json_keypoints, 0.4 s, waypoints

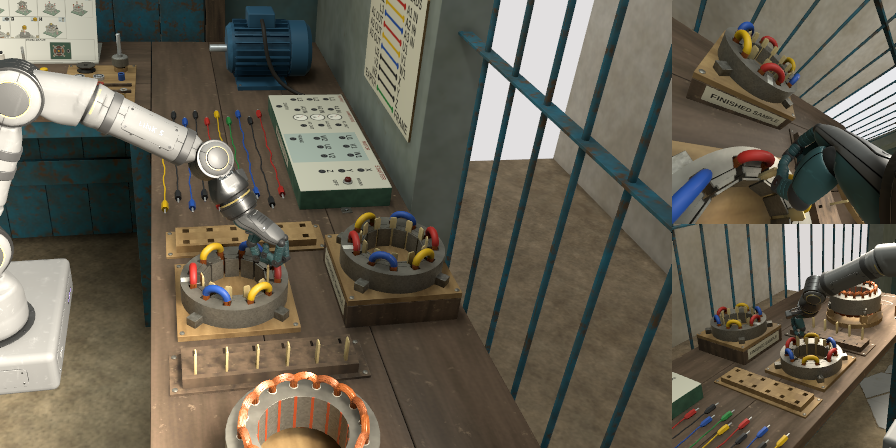R 536 -17 883, 1 1 -100, 80 -60 1, 0, tips 14 35 89, 16 42 90, 5 37 53. Base. Camera 373 -1055 1637, 22 82 -53, 97 -21 7
{"arm": {"points": [534.7, -17.5, 1002.7, 528.0, -10.9, 882.6, 544.0, -22.9, 882.7], "thumb": [14.3, 35.0, 88.5], "index": [16.4, 42.2, 90.1], "middle": [5.3, 37.3, 53.1]}, "base": [0.0, 0.0, 0.000]}

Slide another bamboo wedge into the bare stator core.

{"arm": {"points": [534.0, -17.3, 976.1, 526.0, -10.9, 856.1, 542.4, -23.2, 856.1], "thumb": [18.7, 54.9, 75.0], "index": [20.7, 23.8, 75.4], "middle": [5.3, 37.7, 52.6]}, "base": [-0.2, 0.0, 0.000]}
